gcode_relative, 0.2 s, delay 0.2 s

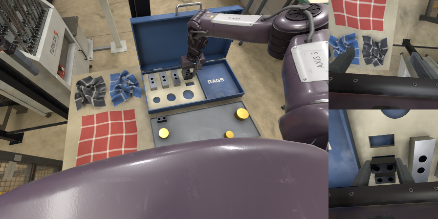R 588 -246 54, 0 1 -100, -1 100 1, 46. L 444 343 356, 0 0 -100, 0 100 0, 110. Base. Head -11 63. Camera 118 -12 637, 44 -9 -89, -20 -98 0

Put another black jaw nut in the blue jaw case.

T1 G91 G1 X0.5 Y0.6 Z-1.6 A-0.5 B0.1 C0.0 S36.7
